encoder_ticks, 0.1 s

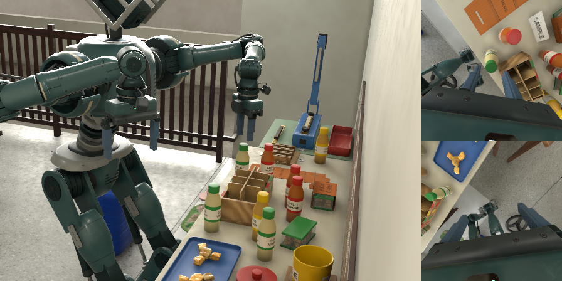R joints 108 72 -85 119 -74 107 -110, 359 -311 259, -1 -1 -100, -35 -94 1, 110. L joints 104 51 -100 118 -82 86 -52, 396 189 168, 1 0 -100, 88 -48 1, 48. Torso joints 367. Base. Camera 1101 -1166 703, -49 80 -35, 84 54 5
3274,2863,1079,3403,1205,3260,800,110,3236,2623,907,3390,1118,3031,1451,48,367,0,0,2048

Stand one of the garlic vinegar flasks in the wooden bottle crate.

3274,2863,1079,3403,1205,3260,800,110,3234,2623,906,3389,1117,3034,1446,48,367,0,0,2048
